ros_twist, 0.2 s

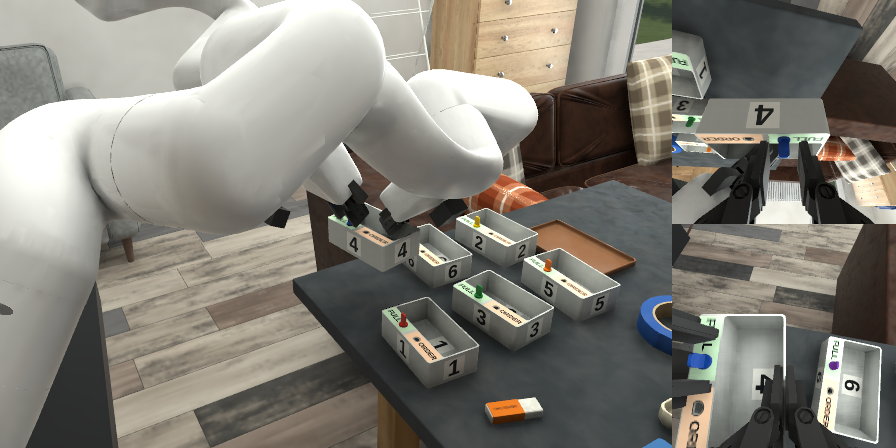R 602 115 118, -19 61 -77, 96 29 0, 2. L 527 122 152, 48 15 -87, -29 96 0, 26. Camera 228 -577 524, 33 82 -47, 92 -39 -2

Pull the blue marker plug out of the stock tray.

right_twist: {linear: {x: 0.000, y: 0.000, z: 0.000}, angular: {x: 0.00, y: 0.00, z: 0.00}}
right_gripper: {position: 0.000}
left_twist: {linear: {x: 0.002, y: -0.002, z: 0.000}, angular: {x: 0.00, y: 0.00, z: 0.00}}
left_gripper: {position: 0.000}
